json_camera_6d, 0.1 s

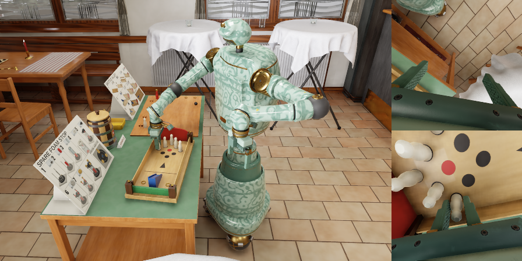R -208 82 1628, 1 86 51, -16 50 -85, 27. L 184 119 1260, 2 86 51, 46 44 -77, 110. Base. Camera 942, -2 -86 -51
{"right": {"position": [-0.208, 0.082, 1.628], "rotation": [0.987, 0.074, -0.140, -0.158, 0.501, -0.851], "gripper": 0.027}, "left": {"position": [0.184, 0.119, 1.260], "rotation": [0.889, -0.246, 0.386, 0.457, 0.443, -0.771], "gripper": 0.110}, "base": [0.000, 0.000, 0.000]}

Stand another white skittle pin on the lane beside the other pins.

{"right": {"position": [-0.208, 0.083, 1.629], "rotation": [0.987, 0.074, -0.140, -0.158, 0.501, -0.851], "gripper": 0.040}, "left": {"position": [0.183, 0.119, 1.260], "rotation": [0.889, -0.245, 0.386, 0.457, 0.443, -0.771], "gripper": 0.110}, "base": [0.000, 0.000, 0.000]}
